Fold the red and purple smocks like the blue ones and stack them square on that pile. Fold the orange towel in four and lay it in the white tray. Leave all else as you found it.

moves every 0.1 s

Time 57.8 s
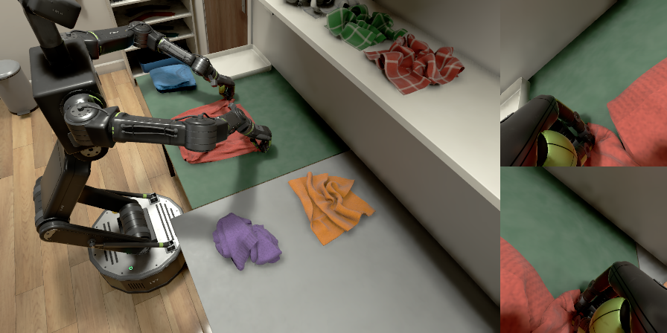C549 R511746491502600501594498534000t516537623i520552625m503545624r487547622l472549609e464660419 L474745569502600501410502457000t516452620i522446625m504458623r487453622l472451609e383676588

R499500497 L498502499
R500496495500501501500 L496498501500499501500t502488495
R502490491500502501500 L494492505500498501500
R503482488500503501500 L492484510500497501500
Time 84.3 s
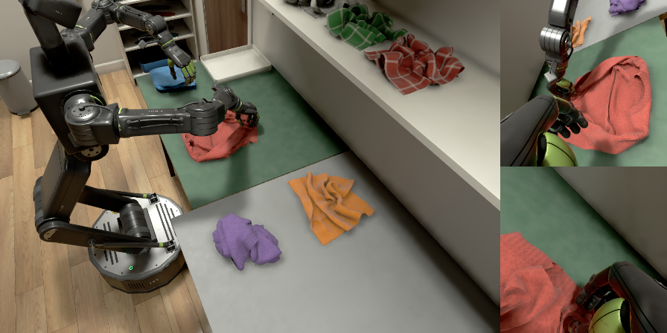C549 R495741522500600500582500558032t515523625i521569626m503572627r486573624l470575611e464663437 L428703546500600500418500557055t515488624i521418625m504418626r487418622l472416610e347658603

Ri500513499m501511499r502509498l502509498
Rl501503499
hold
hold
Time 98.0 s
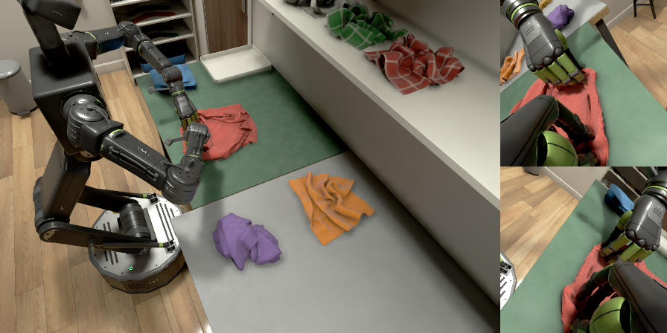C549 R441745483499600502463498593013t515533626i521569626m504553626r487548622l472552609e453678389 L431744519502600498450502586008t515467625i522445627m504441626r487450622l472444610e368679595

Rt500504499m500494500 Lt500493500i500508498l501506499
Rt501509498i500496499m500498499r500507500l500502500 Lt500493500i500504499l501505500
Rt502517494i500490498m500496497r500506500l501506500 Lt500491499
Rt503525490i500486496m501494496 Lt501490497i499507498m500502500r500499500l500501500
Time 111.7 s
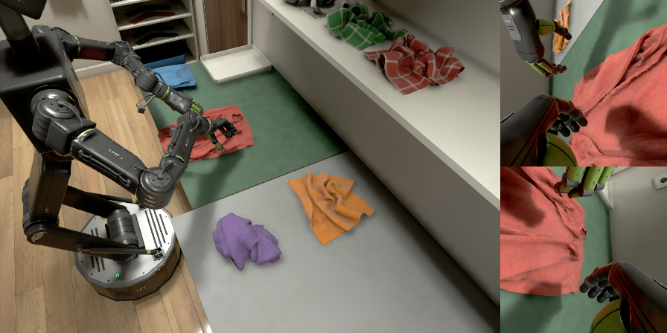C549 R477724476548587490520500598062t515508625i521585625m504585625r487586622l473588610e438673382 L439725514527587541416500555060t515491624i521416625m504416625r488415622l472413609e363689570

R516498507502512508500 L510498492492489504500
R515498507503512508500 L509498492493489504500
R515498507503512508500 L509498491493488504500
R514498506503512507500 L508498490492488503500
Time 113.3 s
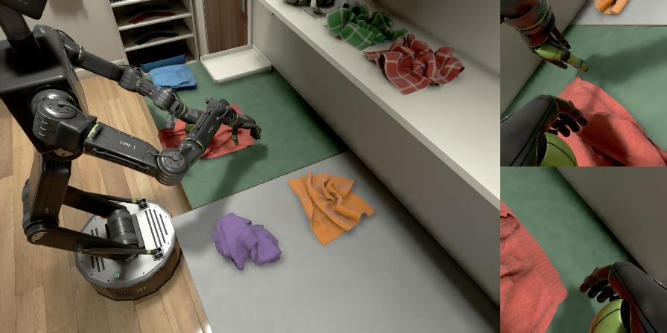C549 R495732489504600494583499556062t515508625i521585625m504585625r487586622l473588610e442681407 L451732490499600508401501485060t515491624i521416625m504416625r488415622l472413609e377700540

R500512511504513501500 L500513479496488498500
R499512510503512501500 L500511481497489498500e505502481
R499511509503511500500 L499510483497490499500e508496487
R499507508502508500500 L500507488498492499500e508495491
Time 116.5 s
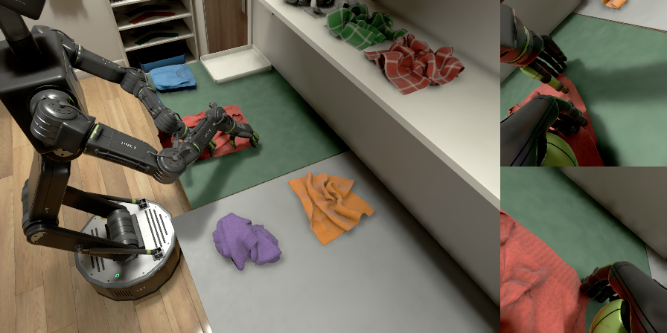C549 R493745494502600501592498539060t515509624i521584625m504585625r487585622l473587610e438689414 L452744477501600500404501471060t515492624i521417625m504417625r488416622l472414609e383697533

Ri500495500m500495500l500497499 Li500505500m500505501r500505500l500505500
Ri500495500m500495500r500495500l500497499 Lt500499500i500505500m500505500r500505500l500505500
Ri500495500m500495500r500495500l500496500 Li500505500r500505500l500505500
Ri500495500m500495500r500495499l500495500 Li500505500m501500500r500505500l500505500
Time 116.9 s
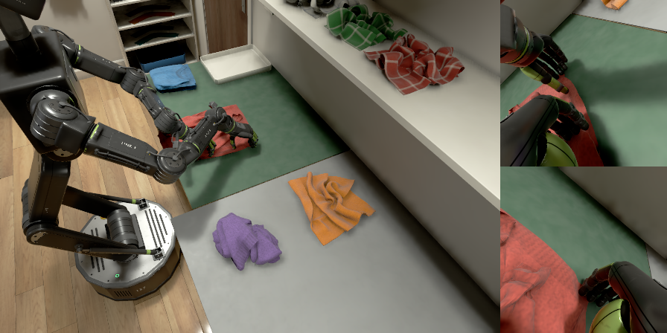C549 R493745494501600501592498539053t515510624i521578625m504578625r487578622l473582609e438689414 L453744477502600500404502471057t514493624i521423625m503420625r488423622l472422609e383697533

Rt500501500i500495500m500495500r500494499l500494500 Li500505500r500505500l500505500
Ri500495500m500495500r500495500 Li500505500r500505500l500505500
Ri500495500m500495500r500495500l500495500 Li500505500r500505500l500505500
Ri500495500m500495500r500495500l500495500 Li500505500r500505500l500505500
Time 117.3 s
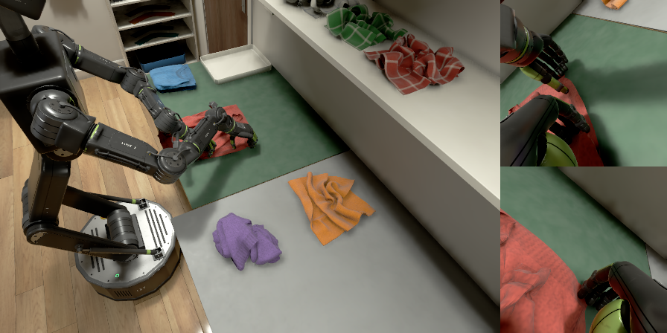C549 R493745494502600501592498539049t514509624i521574626m504572625r487571622l473576609e438689414 L453744477502600500404502471054t515493624i521428626m504419625r488429622l472428609e383697533

Ri500494500m500495500r500495500l500495500 Li500505500r500505500l500505500
Ri500494500m500495500r500495500l500495500 Li500506500r500505500l500505500
Ri500494500m500495500r500495500l500495500 Li500506500r500505500l500505500
Ri500493500m500494500r500495500l500495500 Li500507499r500505500l500505500
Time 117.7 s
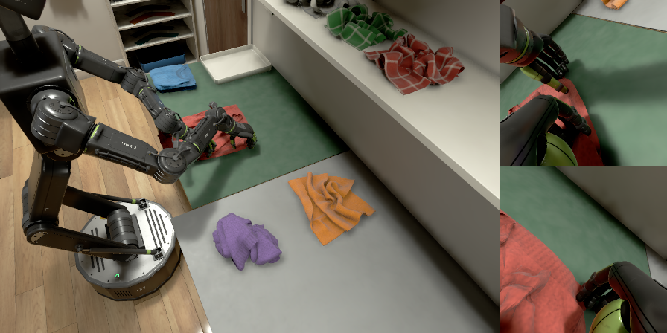C549 R493745494502600501592498539044t514509624i521569626m504567626r487565621l473569609e438689414 L453744477502600500404502471052t515493624i521432626m504420625r488435622l472434609e383697533

Ri500493499m500494499r500495500l500495500 Li500508499r500505500l500505500
Ri500492499m500494499r500495500l500495500 Li500508499r500505500l500505500
R497503499499500501500i500492499m500494499r500495500l500495500 Lr500505500l500506500
Ri500494500m500495500r500495500l500495500 Li500508499r500505500l500506500
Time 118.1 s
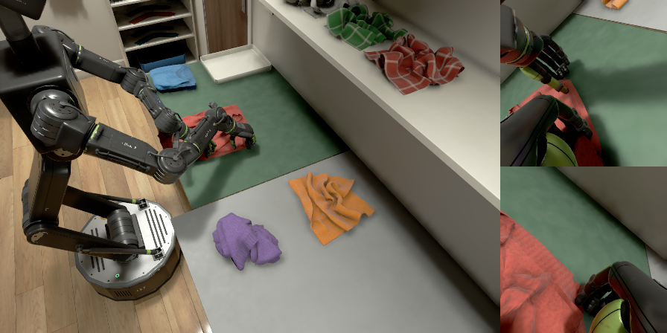C549 R493745494502600501592498539038t515509624i521563626m504561625r487559622l472563609e438689414 L453744477502600500404502471050t514493624i521436626m504420625r488442622l472441609e383697533

R498503499i500493499m500495500r500495500l500495500 Lt501486500i500507498m500502500r500493500l501492500
Ri500498499m500495500r500495500l500495500 Lt502476498i499512496m500505500r500492500
Rm500494500r500495500l500495500 Lt502467495i499516494m500507499r500494500l501492500
Rm500494499r500495500l500495500 Lt503470494i499514495m500508499r500501500l500500499
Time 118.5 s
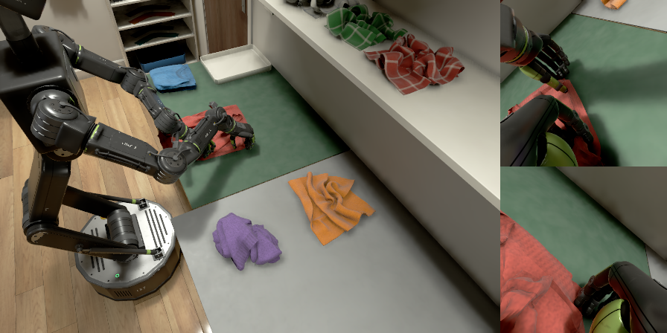C549 R493745494502600501592498539034t515510624i521560625m504558626r487553622l472556609e439689414 L452744477501600500404501471028t515479624i521448623m504424624r488436622l473434609e383697533

Rt501515499i499494499m500497498r500499500l500498500 Lt502478494i499510497m500509499r500504500l500505500
Rt502526497i499489497m500494497l500499500 Lt502487497i500507499m500509500r500506500l500506500
Rt502533493i499484495m500492496r500501500l500499500 Lt502488497i500508498l500505500
Rt503529493i499487495m500492497r500498500l500497500 Lt502486496i500510497m500508499r500505500l500505500
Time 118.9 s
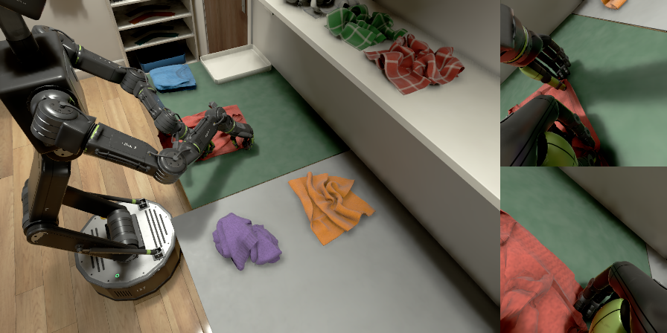C549 R492745494501600501592499539008t515528623i521550623m504552624r487551622l472554609e438689414 L453745477502600501404502471010t515466622i521452623m504431624r488441622l473440609e383697533

Rt502520494i499490497m501493498r500496500l500495500 Lt502485495i498512496m500508499r500505500l500505500
Ri499491498m501494499r500496500 Lt502484495m500508499r500505500l500505500
Rt502517494i500490497m501493499 Lt502483494i497512495m500507499r500505499l500504500
Rt502519494i500489497m500493499 L498504501t503482494i497513494m500506499r500505499l500503500
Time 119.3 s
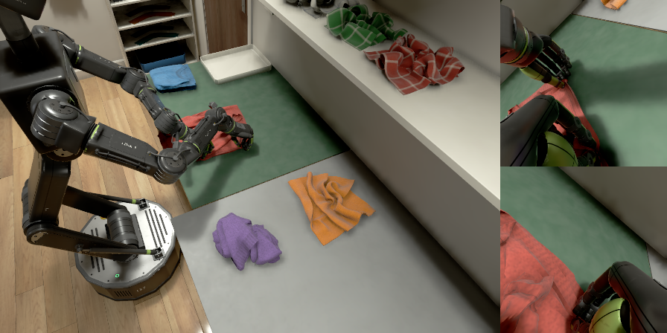C549 R493746494501600501592499539000t516532622i520546623m505547623r487547622l472549609e438689414 L453745477502600500404502471006t514466622i521453624m504437623r487446622l472446609e383697533

Rt502520493i499489495m500493498 Lt503481493m500506499l500503500
Rt502521493i498488495 Lt503480493r500504500l500503500
Rt502523492 Lt503480493m501506499r500504500l500503500
Lt504480493
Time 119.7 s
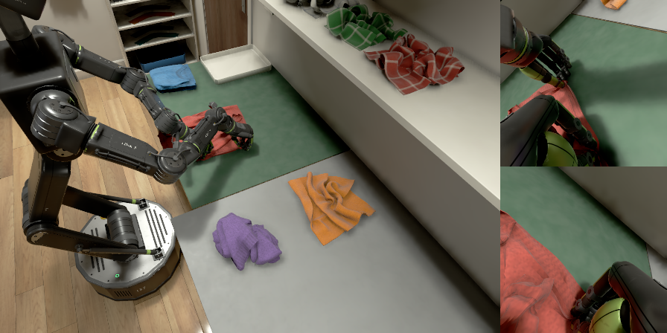C549 R493746494501600501592499539000t515533623i521545624m504544623r487547622l472549609e438689414 L453745477502600500404502471003t514465622i522454624m504440624r487450622l472449609e383697533

Lt504479493m500506499
Ri499487494
Ll500501500
Lt504479492m501506499
hold
R500501500 L498504501
R499497500498500499500 L497501501499500500500m500506498
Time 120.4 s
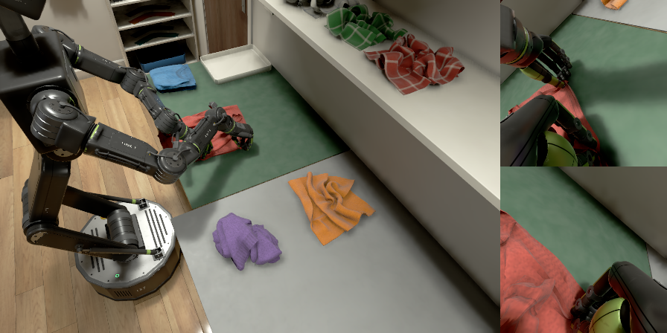C549 R493745494501600501592499539000t515533623i522545624m504544624r487547622l472549609e438689414 L453745477502600501404502471002t514464623i523453625m505442625r487452622l472451609e383697533

R499493501496500498500 L497496501498500500500
R499488503494500498500i497488494 L497490502496500500500t504479492
R498484505492500497500 L497486502495500499500
R496485506491500496500 L496486504495499499500
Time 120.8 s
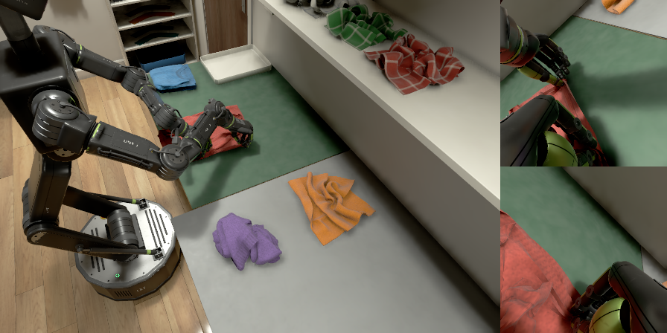C549 R493742495504600492592499539000t515535623i523546624m504544624r487547622l472549609e440687417 L452741478502600496404501471001t514464623i523453625m504443624r487452622l472451609e382697536

R495488508490500496500 L496488506495499499500t504479492
R494491512490500496500e503491524 L494491509495499498500
R494492515490500495500t502521492 L493493513495498498500
R493494516490500495500 L492495515495498498500m500505498
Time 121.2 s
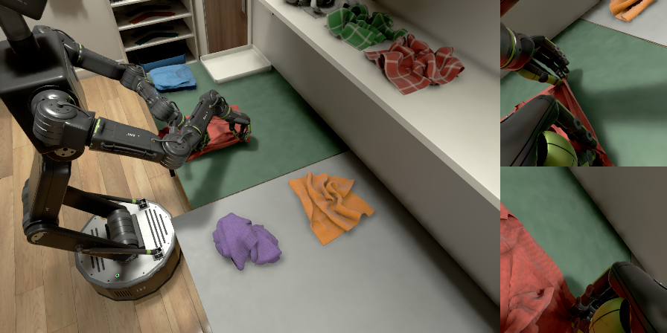C549 R491738499510597477592499539000t516535623i523547624m504544624r487547622l472549609e441683426 L451737482505599488405501469001t514464623i523453625m504443624r487452622l472451609e379698542

R492496516490500495500 L492496514495498498500t504479491
R492499515491500495500 L492498513496498498500
R493502514491500496500 L493501512496498499500e489501514
R494504513492500496500 L494504511496499499500e489501513
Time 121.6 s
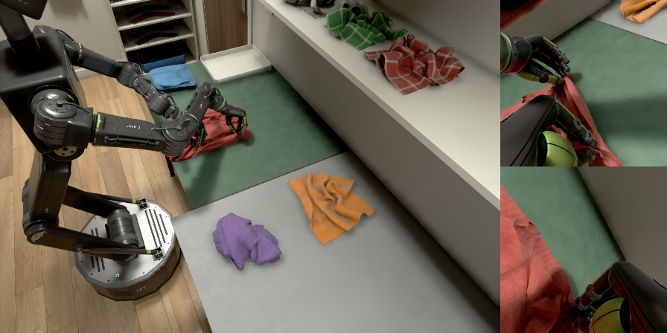C549 R488737505516592463592499539000t516535623i523547625m504544624r487547622l472549609e438682439 L448737487508598482406502466000t514463623i523453625m504444624r487452622l472451609e374699549

R494506513492500496500 L494505510497499499500e488502511
R494508511493500496500 L494506508497499499500e489503509
R495508509495499497500 L495506507497499499500
R496507506496500498500 L496506505498499499500
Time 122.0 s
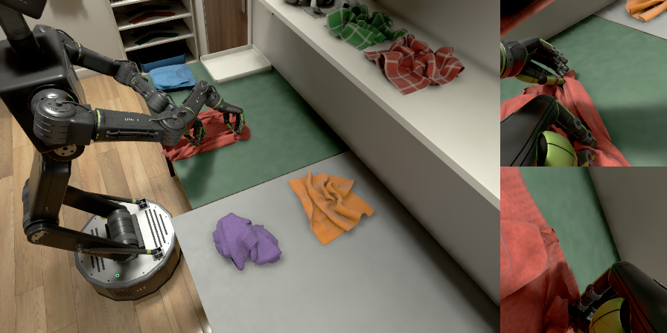C549 R486741510521586454592498540000t516535623i523547625m504544624r487547622l472549609e434682449 L446740491510597477406501465000t514463623i523453625m504444624r487452622l472451609e369700553

R497504503497500498500 L498504503
R498501501
hold
hold
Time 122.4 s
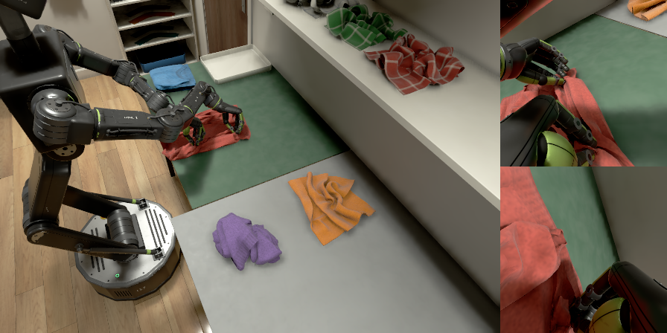C549 R486742511523585452592498540000t516535623i523547625m504544624r487547622l472549609e432682452 L446741492511597477407502464000t514463623i523453625m504444624r487452622l472451609e367701554

hold
hold
R499500499
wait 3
Rt502521492 Lr500501500
Rt502516494i497492496m500500499r500504501l499504501 Lt503484494i497509496m500501499r500497500l499496500
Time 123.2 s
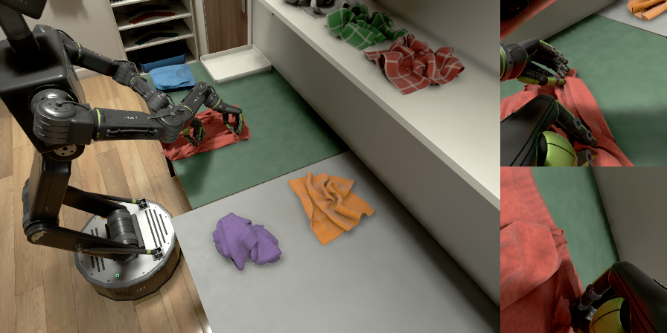C549 R486742511523585452592498540000t516535623i523547625m504544624r487547622l472549609e432683452 L446741492511597477407502464000t514463623i523453625m504444624r487453622l472451609e367701554

Rt500501499i499506500m500513501r499515502l498514502 L499500500t502498499i499495500m500493500r500488501l498490501
R500500499t500487501i499520502m500524502r499523501l499522501 Lt501512501i499480501m500486501r500479500l499479501
Rt500483502i499522501m500527502r500522499l501520500 Lt502516501i500477500m500486501r500477501l501479500
Rt500483502i499520500m500517500l502511499 Lt501516502i499477499m500488501r500486499
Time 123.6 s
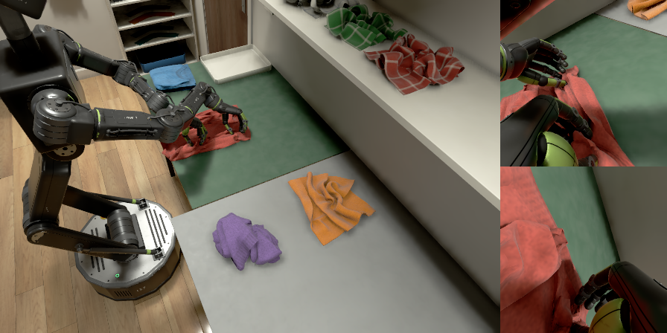C549 R486743511523585452592498540030t515523624i522567626m504570626r487571622l471571611e432683452 L445741492511597477407502464028t515474624i522433625m504430625r487430622l471430610e367701554

Rt500493501i499511499m500508500r501507499l502507499 Lt500508501i498484499m501492501l502493499
Rt500498500l501505499 Li498490499
Rm500501500
Li499496500m500499500
Lt500491499i500501501m500502499r500501500l500501500
